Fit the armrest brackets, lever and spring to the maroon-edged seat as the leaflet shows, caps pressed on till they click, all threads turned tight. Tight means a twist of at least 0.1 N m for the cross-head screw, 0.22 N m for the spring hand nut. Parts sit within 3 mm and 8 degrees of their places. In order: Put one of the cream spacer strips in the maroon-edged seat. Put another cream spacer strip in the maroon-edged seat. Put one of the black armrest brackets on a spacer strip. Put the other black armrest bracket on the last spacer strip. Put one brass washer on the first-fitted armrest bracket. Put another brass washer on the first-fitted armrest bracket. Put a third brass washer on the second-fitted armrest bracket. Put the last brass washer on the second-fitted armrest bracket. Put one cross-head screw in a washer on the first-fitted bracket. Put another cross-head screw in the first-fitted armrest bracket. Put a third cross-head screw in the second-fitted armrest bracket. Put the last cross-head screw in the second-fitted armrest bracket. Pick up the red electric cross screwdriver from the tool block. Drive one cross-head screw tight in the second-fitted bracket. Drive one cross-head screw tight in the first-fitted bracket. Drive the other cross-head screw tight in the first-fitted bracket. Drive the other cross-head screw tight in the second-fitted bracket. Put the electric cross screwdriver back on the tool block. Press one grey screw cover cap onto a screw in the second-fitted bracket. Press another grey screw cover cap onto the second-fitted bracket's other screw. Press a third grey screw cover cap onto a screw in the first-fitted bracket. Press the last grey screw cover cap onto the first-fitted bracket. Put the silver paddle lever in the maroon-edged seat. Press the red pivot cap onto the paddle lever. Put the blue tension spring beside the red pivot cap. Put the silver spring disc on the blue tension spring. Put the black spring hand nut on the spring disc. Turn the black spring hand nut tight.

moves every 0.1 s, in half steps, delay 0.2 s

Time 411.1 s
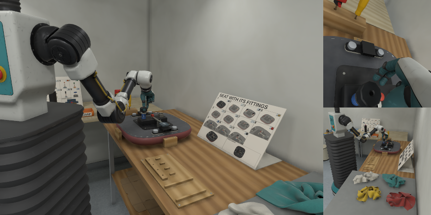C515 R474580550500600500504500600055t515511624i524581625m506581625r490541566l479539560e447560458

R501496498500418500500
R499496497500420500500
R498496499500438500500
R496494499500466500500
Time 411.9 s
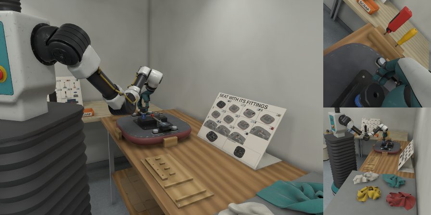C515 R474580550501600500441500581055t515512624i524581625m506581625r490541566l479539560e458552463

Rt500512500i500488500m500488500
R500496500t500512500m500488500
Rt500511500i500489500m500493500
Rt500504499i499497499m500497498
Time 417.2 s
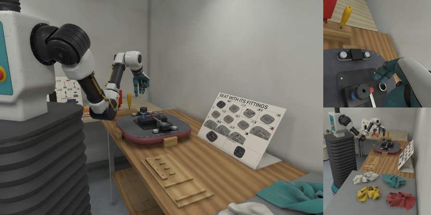C515 R467551539500600501528499596061t515509624i524585625m506584625r490540566l478539560e436557464

hold
R495494496
hold
hold
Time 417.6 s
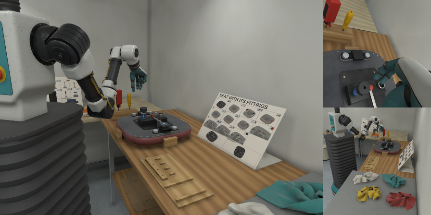C515 R465547536500600500528500596061t515509624i524585625m506584625r490540566l478539560e435557465

hold
R498498499
hold
hold
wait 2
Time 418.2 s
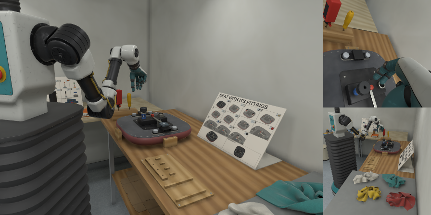C515 R465547536500600500528500596061t515509624i524585625m506584625r490540566l478539560e435557465

hold
hold
hold
hold
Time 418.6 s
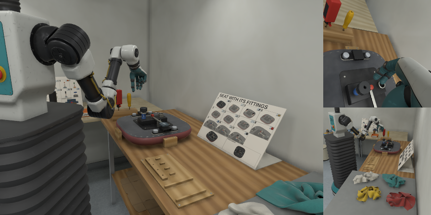C515 R465547536500600500528500596061t515509624i524585625m506584625r490540566l478539560e435557465

hold
hold
hold
hold
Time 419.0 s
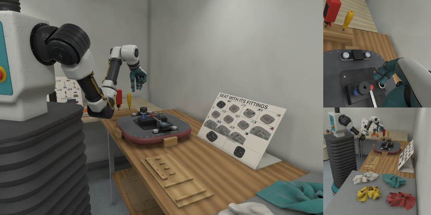C515 R465547536500600500528500596061t515509624i524585625m506584625r490540566l478539560e435557465

done
